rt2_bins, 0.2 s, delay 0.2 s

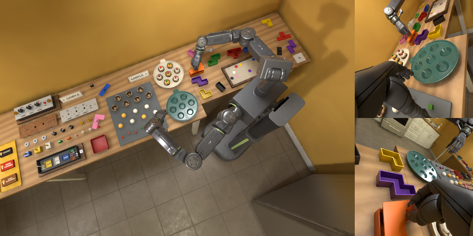R 511 12 893, -3 0 -100, -42 91 1, 7, tips 11 29 105, 17 49 105, 3 49 105, -7 27 56, -16 28 53. L 353 470 972, 0 0 -100, -50 87 0, 81, tips 13 10 103, 18 -89 104, 3 -90 105, -11 -90 102, -24 -88 86. Base. Camera -2 586 2175, 24 -15 -96, -66 -75 -5

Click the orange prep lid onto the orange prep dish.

0 128 128 122 128 128 128 255 128 128 128 128 128 128 128 128 128 128 128 128 128 128 128 128 128 128 128 128 128 0 128 128 128 128 128 128 128 128 128 128 128 128 128 128 128 128 128 128
